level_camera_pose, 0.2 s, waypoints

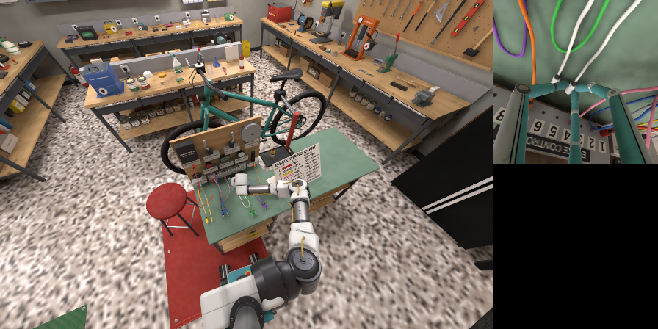R -124 1153 658, -28 88 39, -89 -9 -44, 9, tips 0 -21 200, 5 2 200, -6 2 200. Base. Camera 1167, -1 80 59, 100 1 0
R469788415472588539411491456009t500500500i500500500m500500500 B500500500

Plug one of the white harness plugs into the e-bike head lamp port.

R469790414471588539411490456004t500507498i489494495m511495495
